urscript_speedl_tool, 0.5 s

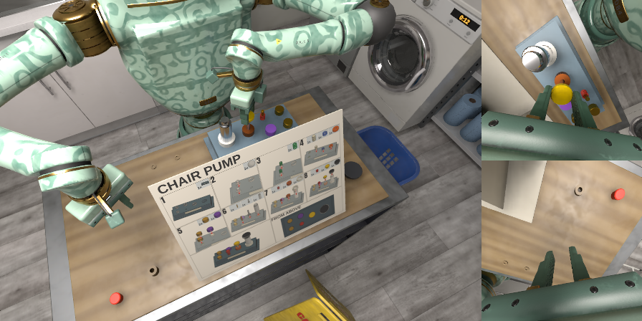R -288 575 194, 0 100 0, -54 0 -84, 27. L 2 583 469, 0 100 0, 36 0 93, 35. Base. Camera 729, -3 87 49, 100 3 0

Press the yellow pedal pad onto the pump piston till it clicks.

speedl(in_tool([0.000, 0.000, 0.000, 0.00, 0.00, 0.00]), a=5) # right
rq_move(193) # right
speedl(in_tool([-0.001, 0.001, 0.022, 0.00, 0.00, 0.00]), a=5) # left
rq_move(195) # left
set_base([0.000, 0.000, 0.000])
